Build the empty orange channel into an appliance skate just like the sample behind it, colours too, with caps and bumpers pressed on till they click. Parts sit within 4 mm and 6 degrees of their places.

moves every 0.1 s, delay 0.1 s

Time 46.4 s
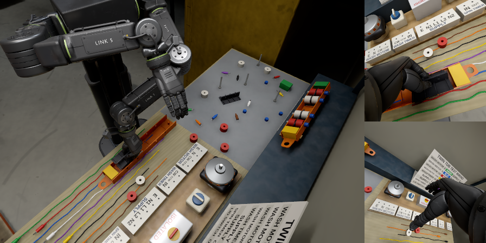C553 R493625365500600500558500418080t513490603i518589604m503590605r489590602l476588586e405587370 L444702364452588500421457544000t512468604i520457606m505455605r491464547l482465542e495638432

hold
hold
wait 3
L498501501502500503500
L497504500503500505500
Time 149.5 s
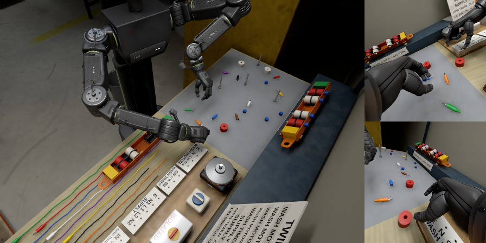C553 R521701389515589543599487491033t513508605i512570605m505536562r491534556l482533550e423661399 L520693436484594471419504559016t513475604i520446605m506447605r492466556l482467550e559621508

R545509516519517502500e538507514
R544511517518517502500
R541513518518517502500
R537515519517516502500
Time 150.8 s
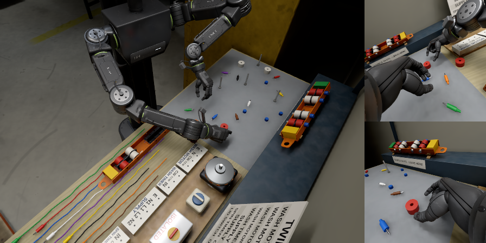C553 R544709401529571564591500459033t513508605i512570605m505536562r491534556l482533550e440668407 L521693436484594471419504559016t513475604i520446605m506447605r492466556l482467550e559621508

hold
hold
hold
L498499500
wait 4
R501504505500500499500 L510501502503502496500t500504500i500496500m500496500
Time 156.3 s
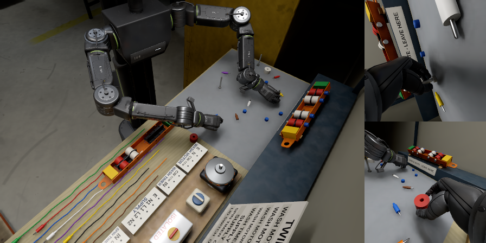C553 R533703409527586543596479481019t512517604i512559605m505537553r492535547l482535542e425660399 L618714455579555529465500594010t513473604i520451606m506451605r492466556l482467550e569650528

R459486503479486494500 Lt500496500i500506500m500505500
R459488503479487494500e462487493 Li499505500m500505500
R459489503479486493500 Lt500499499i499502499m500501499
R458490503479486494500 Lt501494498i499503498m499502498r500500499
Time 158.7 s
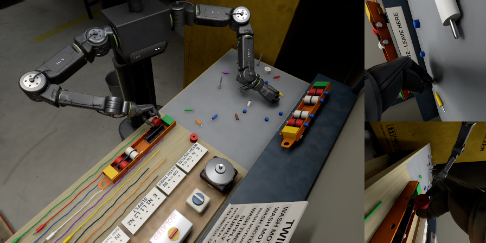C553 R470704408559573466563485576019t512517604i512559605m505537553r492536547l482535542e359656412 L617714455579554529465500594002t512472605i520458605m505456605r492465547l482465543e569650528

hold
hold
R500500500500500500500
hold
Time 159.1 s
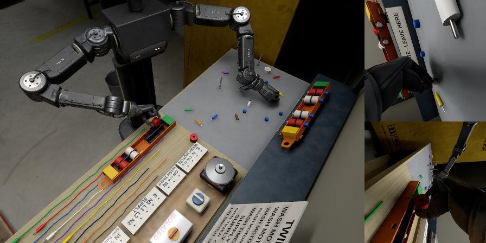C553 R470704408558574465563486576019t512517604i512559605m505537553r492536547l482535542e360656412 L617714455579554529465500594002t512472605i520458606m505456605r492465547l482465543e569650528

hold
R499499501
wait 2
L500500501
hold
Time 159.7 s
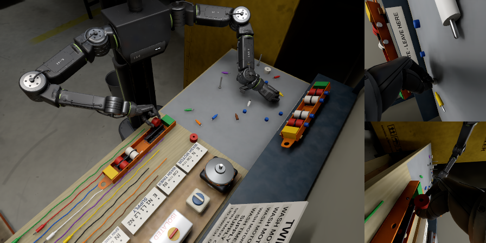C553 R470704408558574465563486576019t512517604i512559605m505537553r492536547l482535542e360656412 L617714455579554529465500594002t512471605i520458606m505456605r492465547l482465543e569650528

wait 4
Lt502489496i500501499m500503499
hold
R501500501
hold
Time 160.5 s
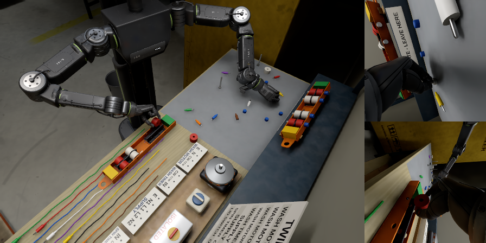C553 R470704408558574465563486576019t512517604i512559605m505537553r492536547l482535542e360656412 L617714455579554529465500594002t512471604i520457606m505455605r492465547l482465543e569650528

hold
hold
hold
R501502500 L497489499500501502500
R502505500 L492480497501502505500
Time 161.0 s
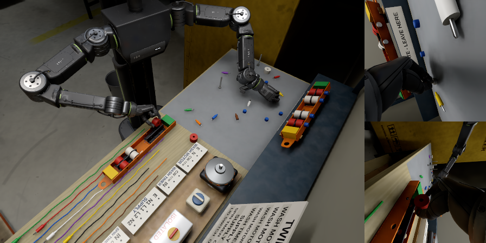C553 R470705408558574465563486576019t512517604i512559605m505537553r492536547l482535542e360656411 L617714455579555529465500594002t512471604i520457606m505455605r492465547l482465543e569650528

R502505500 L478473490502505510500
L462474483503508516500
R501502500498500498500 L449477477503510520500
R502502499497500497500 L442482473503511522500t502488497i499502499m499505498e499483492
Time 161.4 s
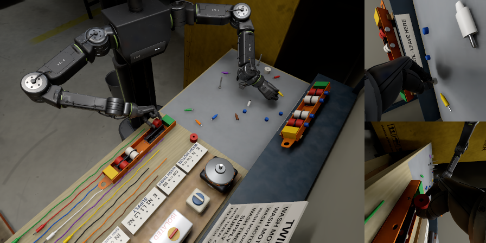C553 R471706408558573465563486576019t512517604i512559605m505537553r492536547l482535542e361657411 L610708451573563526470495595002t513471604i520457606m505455605r492465547l482465543e569645530

R501503499496500496500 L439486471504512523500t502487496i499503499e498483487
R500504500496500496500 L438489471504512524500t502486495i499503498m500506497r499499499e497484480
R499506501 L437491471504512524500e496485477
R499507502500500499500 L437492470504512525500
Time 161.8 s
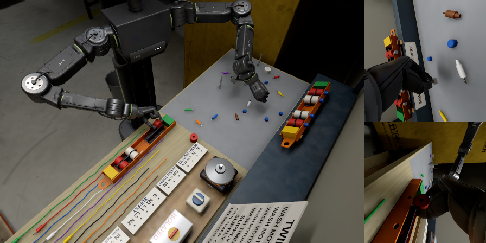C553 R471707407561570463563486577019t513517604i512559605m505537553r492536547l482535542e360658411 L591704442559578521485485598002t513470604i520457606m505456606r491464547l482465543e568640525

R499509502 L437493470504512525500t501487496m499506497
R499509502501500502500 L437495470504512525500
R500508501505499506500 L437496470503512525500
R500507500510498512500e515498490 L437497470503512524500
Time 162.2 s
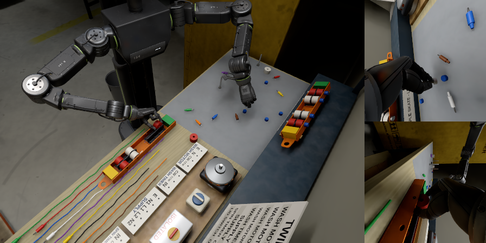C553 R471710408561570463563486577019t513517604i512559605m505537553r492536547l482535542e361659411 L571703432540590518502479598002t512471604i520457606m505456606r491464547l482465543e567638517

R501506499513497516500 L437498470504512524500
R502504499514497517500t501516497i502486497 L437499469504512525500
R501503499511497515500t501505499i501495499 L437501469504513525500e487510461
R501501499509498511500t500499500i500501500 L437501469503512525500
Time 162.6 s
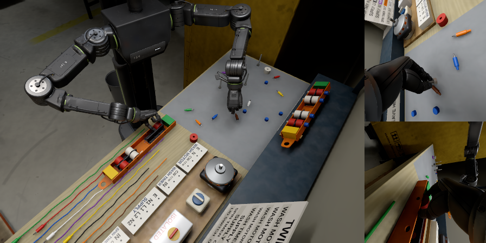C553 R471712408550583475562486577019t513516605i512559605m505537553r492536547l482535542e367658407 L551703422518597519521478595002t512471604i520457606m505456606r491464547l482465543e564640506

Rt500499500i500501500 L437502469503512525500
Rt500498500i500501500 L437503469503512525500
Rt500498500i500502500 L437505469503512525500
Rt500495500i500506500m500500502r500499501l500500501 L438506470503512524500
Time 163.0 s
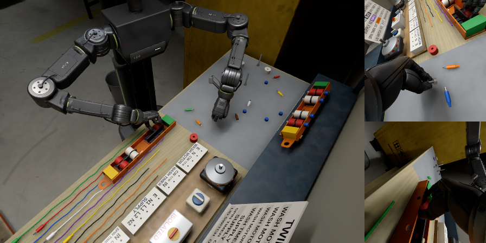C553 R471713407544588481563486577023t513514605i512562605m505537553r492536547l482535542e369658406 L531703412495597522539482590002t512471604i520457606m505456606r491464547l482465543e558647494

Rt500495500i500507500m500499505r500500503l500499503 L438508470503512524500e467533457
Rm500500505r500498505l501497504 L438510470503512524500e461532457
Rt500499500m500500505r500499503l500499503 L440514471503512524500
Ri501501500m500500505r500498503 L444518473503511523500
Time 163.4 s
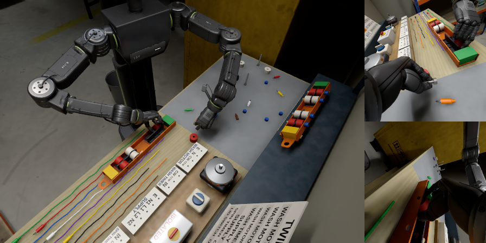C553 R471713407543588481563486577030t513509605i512568605m505537557r492535551l482533546e369658406 L511706403474592528554490584002t512471604i520457606m505456606r491464547l482465543e547657480

Ri501501500r500499503l500500501 L456522480502508519500
Rl500500501 L470524488501506513500
Rm500500501l500500501 L484521495501503508500
Rr500500501l500500501 L494516499t502490497i500501500m500504498
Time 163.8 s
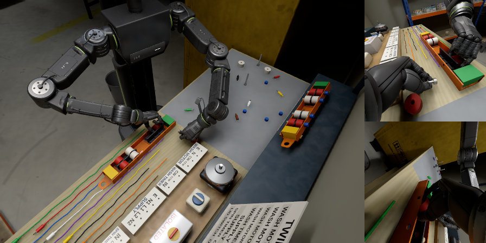C553 R471713407544588481563486577030t513510605i513569605m505537562r492533554l482533547e369658406 L498713396459585534563499578002t512471604i520457606m505456606r491464547l482465543e534666471

Rr500500501l501499503 L498511501t501496499m500502499
L499508501t500501500i500499500m500499500
L500505502m500499500
Lt500502500i500498501m500498500
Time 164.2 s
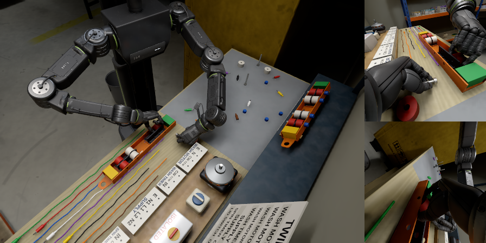C553 R471713407544588481563486577030t513509605i513568605m505537562r492533555l482532550e368658406 L496716396457583535563500577004t512473605i520457606m505455605r491464547l481465543e531668470

Ri499502500 Lt500502499i500495501m500497500
Lt500504499i500492500m500492500r500501501l500500501
Lt500508500i500487500m500486501l500500502
Lt500505500i500490499m499485501r500502505l500501503
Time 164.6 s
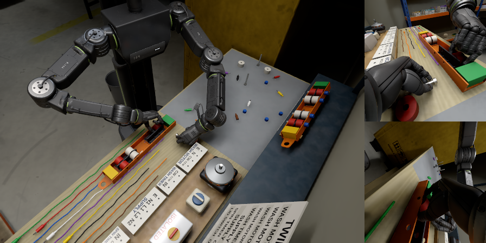C553 R471713407544588481562486577030t513509605i512569605m505537562r492533555l482532550e369658406 L496717396457584534563500577011t512476604i520452606m505452604r491464547l481465543e531668470

Lt501501500m499487501r500501503l501502505
Ri500502500 Lt501498500m499490501r500501506
Lm500492502l500501502
Ll500500501
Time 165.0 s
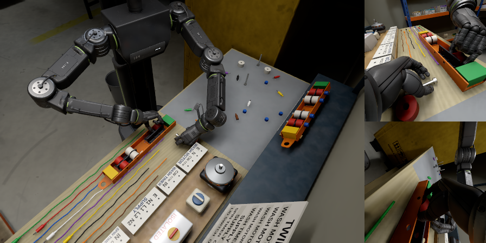C553 R471713407544588481562486577030t513509605i512569605m505537562r492533555l482532550e369658406 L497717396457584534563500577024t513478604i520443605m505441603r491466553l482467548e531668470

L500499502m500495503r500500502l500500501
Ri501502500 L500492502m500496503l501500501
L500484502m500497503
L500478502m501500502l501500501
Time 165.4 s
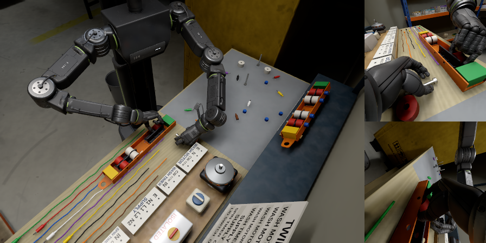C553 R471713407544588481562486577030t513509605i513569606m505537562r492533555l482532550e368658406 L497716396457584534563500577025t513478604i520443605m505438606r491466555l482467549e532667470

L501476502m500505499
Ri500501499 L500482502m500506498
hold
R500500502
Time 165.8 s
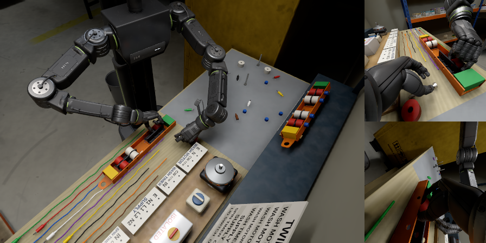C553 R471713407544588481563485577030t513509605i513568605m505537562r492533555l482532550e368658406 L497710396458584534563500577022t513478604i520443605m505442605r491466556l482467550e534665471

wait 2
Ri500503501
hold
L501499503
hold
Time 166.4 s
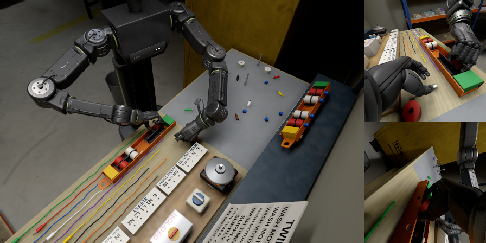C553 R471713407544588481563485577031t513510605i512569606m505537562r492533555l482532550e368658406 L497709396458584535563500577022t513478604i520443605m505443605r491466556l482467550e534664471

L501499503
Ri501502500
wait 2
Lt500501500i500499500m500501500
Lt499507502i499491502m500507497
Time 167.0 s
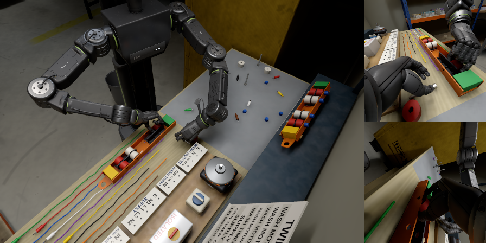C553 R471713407544588481563485577031t513509605i512569606m505537562r492533555l482532550e368658406 L497709396457584535563500577022t513478604i520443605m505444605r491466556l482467550e534664471

Lt500519502i497479502m499518481
Lt500527499i495473499m500518467
Lt500525497i495478496m500511468
Lt500516497m500503478
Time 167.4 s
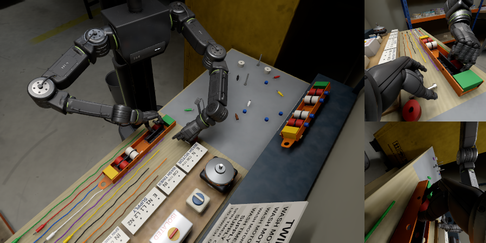C553 R471713407544588481563485577031t513509605i512569606m505537562r492533555l482532550e368658406 L497709396457584535563500577051t512503605i515416606m505463574r491466556l482467550e534664471

Li497495498m501501491
Ri501501499 Li499498499m500500495
hold
hold
hold
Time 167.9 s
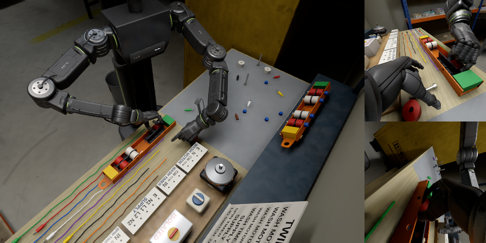C553 R471713407544588481563485577030t513510605i513569605m505537562r492533555l482532550e368658406 L497709396457584535563500577061t512511603i513411603m505464563r491466556l482467550e534664471

Ri501503500
hold
hold
Ri500503501
hold
Ri500503501
hold
hold
hold
hold
hold
hold
Ri501502499
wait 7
Ri500503500
hold
R501499502 Lt500499501i499505502
R500492502 L503498503499496500500t500493501i499514502e508497506
R498483503i500503501 L508498505499490501500t501489501i500517501e518498512
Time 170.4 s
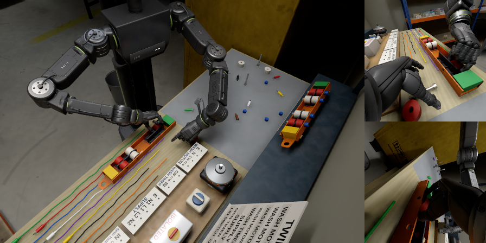C553 R471713407544588481562485577031t513510605i513569605m505537562r492533555l482532550e368658406 L497709396457584534563500578057t512509604i512417605m505464563r491466556l482467550e535664472

R496473501 L513497506500483503500t500488501i500512500e527499521
R494467497i500499500 L517497508500478504500i500502500
R490466484i500497500 L518497508500476505500t500495499i500502500
R485467468 L519496509500474505500t500496498
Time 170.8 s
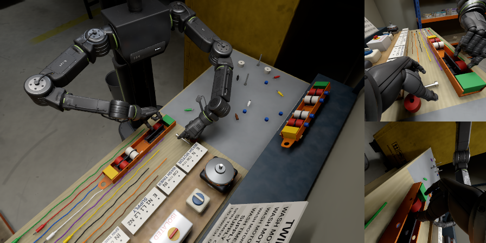C553 R469704406544588481563486577031t513510605i513570606m505537562r492533555l482532550e366654407 L501708397449582524545502589038t513496605i512427605m505464563r491466556l482467550e545664480

R482472453i500499500 L519496509500474505500t500502500i500504500m500500499
R480478444 L519495509500473505500t500501500i500501500
R480483440 L519495508500473505500t500499500i500501500e524490529
R480486440 L519496509500474506500t500493500i500505500r500500499l500500499e522484528
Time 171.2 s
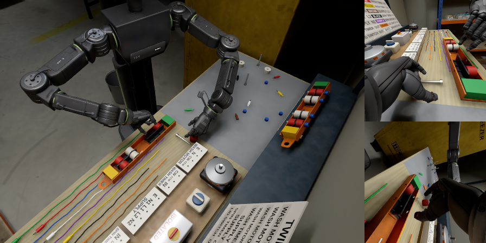C553 R463696390544588481562485577031t513510605i513569606m505537562r492533555l482532550e364653408 L507707399440580508518503598037t513496605i512430605m505464562r491466556l482467550e554662490

R483489448 L519496509500474506500t501489499i501510499m501500498r500500497l500500498e519480524
R486490459 L519496509500474505500t500499500i500498500m500500501r501500500l500501500
R491493474 L519496508500473505500t500502500m500500501r500500501l500500501
Re505500497 L518496508500473505500e506452507
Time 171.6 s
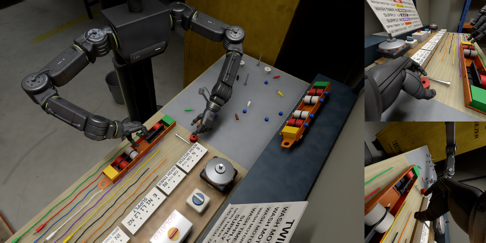C553 R459693375544588482562485577031t513510605i513569606m505537562r492533555l482532550e367653407 L513706400436576490489503599031t513491605i513432605m505464562r492466555l482467550e559654497

Re504500498 L514497509500477505500t500501500e507481513
L513497509500480505500e509511520
Re503498498 L513498507500481504500
L514500505500479504500
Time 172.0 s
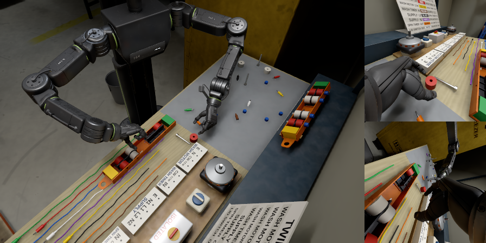C553 R458693374544588481562485577031t513510605i513569606m505537562r492533555l482532550e367653406 L517706402437573476466502594033t513492605i512430605m505464562r491466556l482467550e562652502

L513503502499477504500
L508506500499479503500
L501509497499483502500
L498507497499489501500
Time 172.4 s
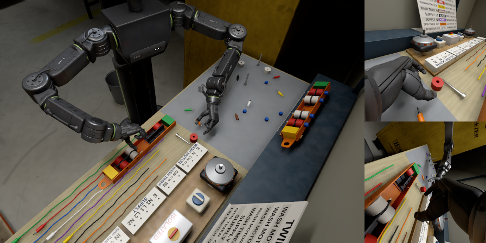C553 R458693374544588481563486577031t513510605i513569606m505537562r492533555l482532550e367652406 L520707402441571462446500584033t513492605i512430605m505464562r491466556l482467550e562663506

hold
hold
hold
L500500501
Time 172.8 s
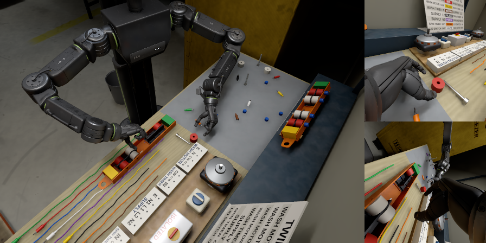C553 R458693374544588481563486577031t513510605i513569606m505537562r492533555l482532550e367652406 L520708401443571459442500581033t513492605i512430605m505464562r491466556l482467550e562666506

hold
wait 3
L496504498
L492509495500500501500
L488513493
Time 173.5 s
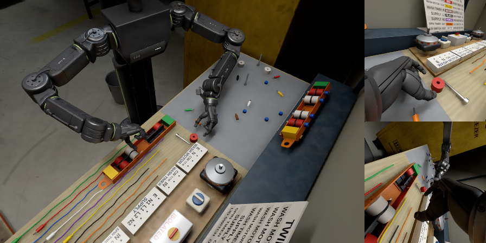C553 R458693374544588481563486577031t513510605i513569606m505537562r492533555l482532550e367652406 L519710400443571459442500581033t513492605i512430605m505464562r491466556l482467550e561667505

L488515492
L487515492
L488514492t500497500i500503500
L489512494t500495500i500505500
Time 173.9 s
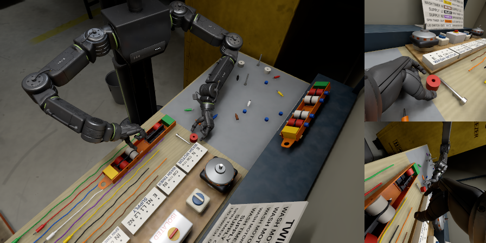C553 R458693374544588481563486577031t513510605i513569606m505537562r492533555l482532550e367652406 L515715397442570459442500581032t513491605i512430605m505464562r491466556l482467550e558671502

L491510495i500505500
Lt500496500i500505500
Lt500496500i500505500
Lt500496500i500505500
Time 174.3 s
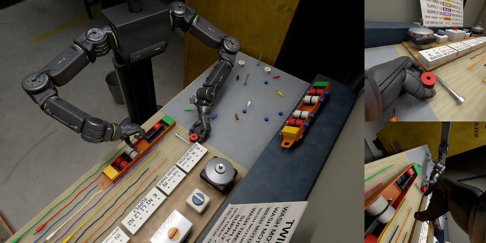C553 R458693374544588481563486577031t513510605i513569606m505537562r492533555l482532550e367652406 L513717395442570459442500581024t513486605i513436605m505464562r491466556l482467550e556674500

Lt500496500i500505500
Lt500496500i500505500
Lt500496499
Lt500489497i501511497m500500498r500500498l501500498
Lt501482495i502518494m500500497
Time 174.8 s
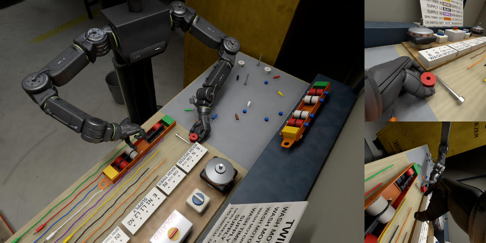C553 R458693374544588481563486577031t513510605i513569606m505537562r492533555l482532550e367652406 L513717395442570459442500581020t513484605i512439606m505464562r491466556l482467550e556674500

Lt501481495i502519494r500500497l501500498
Lt502480496i503519495m500500497l500500498
L500498501r500500498
L500491501500501499500t501480495m500500497r500500498l500500498
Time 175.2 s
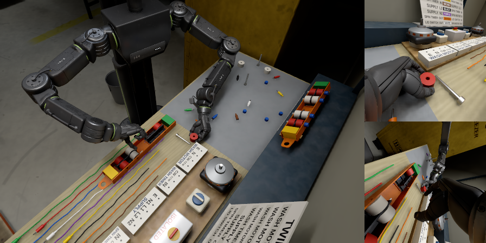C553 R458693374544588481563486577031t513510605i513569606m505537562r492533555l482532550e367652406 L513717395442570459442500581018t513483604i513440605m505464559r491466553l482467547e556674500

L499482501500502497500r500500498
L498478501500505492500e505478493
L496478502500508487500t502481495m500500498r500500498l501499498e504473490
L493479502500511482500
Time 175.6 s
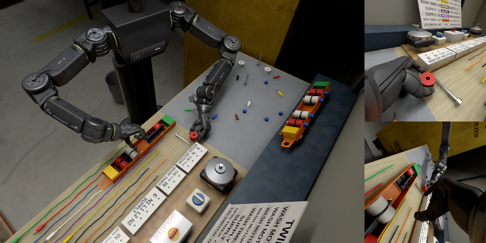C553 R458693374544588481563486577031t513510605i513569606m505537562r492533555l482532550e367653406 L512713395444573461444502583018t512482604i513440605m505464556r492466551l482467546e557669499

L490480502501513480500
L487482503501514478500m500499498r500499498l500500499
L485483503501514478500
L483484504501514477500
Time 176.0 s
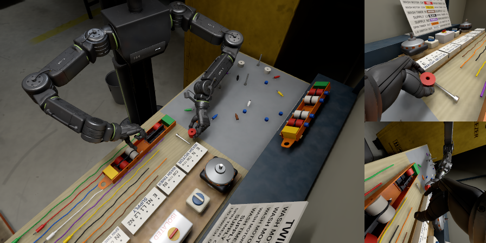C553 R458693374544588481563486577031t513510605i513569606m505537562r492533555l482532550e367652406 L509707396457584468458513590018t512482604i513440605m505463554r492466549l482466544e557660494

L482485504501514477500
L481486504501514477500
L481487504501514477500e490471482
L481488505501514478500
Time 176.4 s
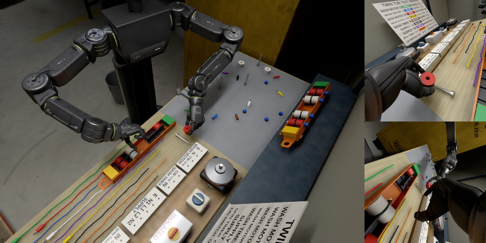C553 R458693374544588481563486577031t513510605i513569606m505537562r492533555l482532550e367653406 L504703397474593474476520595018t513482604i513440605m505463553r492466548l482466544e555652489

L480489505501514478500
L480489505501514478500
L480490505501515477500
L479491505501515477500
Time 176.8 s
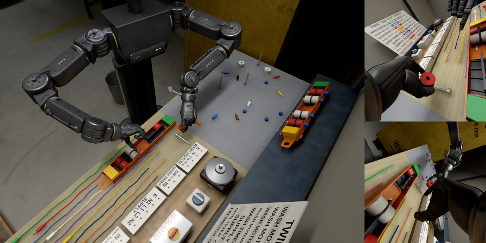C553 R458693374544588481563486577031t513510605i513569606m505537562r492533555l482532550e367653406 L499700398494597477496523597018t513482604i513440605m505463553r492466548l482466544e551644484

L479492505501515477500t503481495r500499499l500499499
L479493505501514477500
L478493506501514478500e477476482
L478494506501514478500
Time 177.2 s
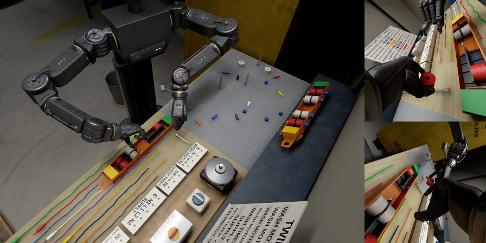C553 R458693374544588481563486577031t513510605i513569606m505537562r492533555l482532550e367653406 L493698399515596478517520597019t514482604i513440605m505463553r492465547l482465543e545637478

L478495506501514478500
L478497506501514477500
L478497506501514477500
L478499506501514477500
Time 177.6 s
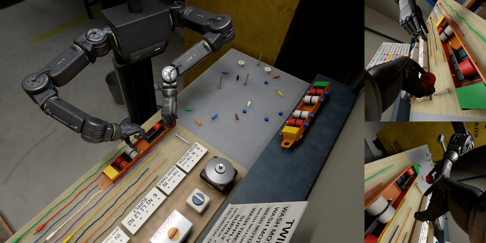C553 R458693374544588481563486577031t513510605i513569606m505537562r492533555l482532550e367653406 L486696400534591475536512593019t514482604i513440605m505463553r492465547l482465543e536630473

L478501506501514478500
L479503506501514478500
L480506506501514478500e474501485
L483510506501514478500e480511486
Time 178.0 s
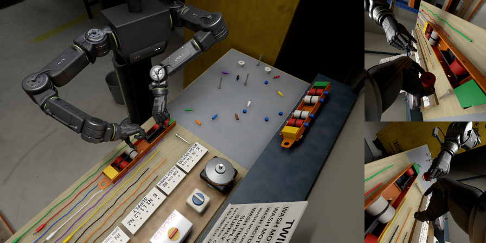C553 R458693374544588481563486577031t513510605i513569606m505537562r492533555l482532550e367653406 L480697401551580469551501586019t514482604i513440605m505463553r492465547l482465543e528627468

L487514505501513479500e485520487
L492518504500510484500e493527490
L495521503500507490500e500533493
L498516502
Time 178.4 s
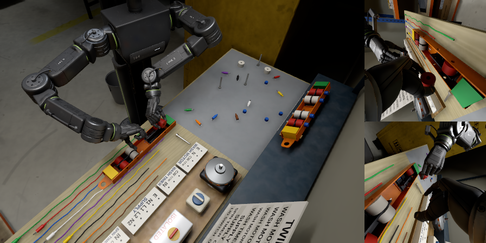C553 R458693374544588481563486577031t513510605i513569606m505537562r492533555l482532550e367653406 L476701402562569462561488579019t514482604i513440605m505463553r492465547l482465543e525634465

L499510502
hold
hold
hold
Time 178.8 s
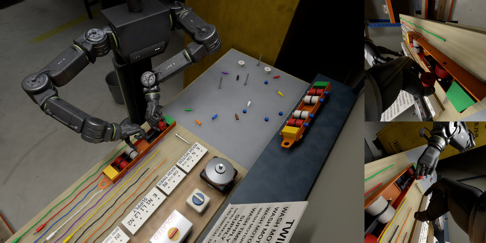C553 R458693374544588481563486577031t513510605i513569606m505537562r492533555l482532550e367652406 L476704402563567461562486577019t514482604i513440605m505463553r492465547l482465543e525638464

hold
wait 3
L503500501501501500500
L504501501501502501500e508508503
L505503501e509513503
